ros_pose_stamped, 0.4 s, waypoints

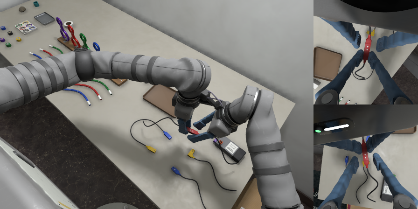R 492 -111 899, -8 44 -89, 98 17 -1, 40. L 486 -71 898, 1 -5 -100, -98 -17 0, 13. Camera 134 -207 1525, 48 35 -81, 60 -80 1
right_pose: {position: {x: 0.4922, y: -0.1112, z: 0.8993}, orientation: {x: -0.626, y: -0.745, z: -0.145, w: 0.178}}
right_gripper: {position: 0.0399}
left_pose: {position: {x: 0.4862, y: -0.0708, z: 0.8983}, orientation: {x: 0.766, y: -0.642, z: 0.022, w: 0.017}}
left_gripper: {position: 0.0128}

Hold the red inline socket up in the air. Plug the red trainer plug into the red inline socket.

right_pose: {position: {x: 0.5035, y: -0.1739, z: 0.9418}, orientation: {x: -0.626, y: -0.745, z: -0.145, w: 0.177}}
left_pose: {position: {x: 0.5153, y: -0.0353, z: 0.8974}, orientation: {x: 0.766, y: -0.642, z: 0.023, w: 0.017}}
left_gripper: {position: 0.0000}
